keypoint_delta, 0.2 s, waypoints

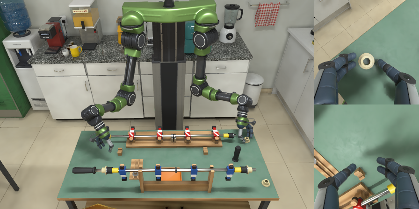R -336 1081 961, 1 100 -7, -82 5 57, 47, tips 0 -33 146, 12 32 147, -12 32 147. L 525 1149 1077, 30 90 -32, -72 0 -69, 48, tips 0 33 145, 12 -32 147, -12 -32 147. Base. Camera 2022, -2 62 78, 100 3 0

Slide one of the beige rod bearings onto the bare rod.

R500500500497500502504500497i500501500m500499500 L500500500504500505495500496t500496501i500505500m500506500 B500500500
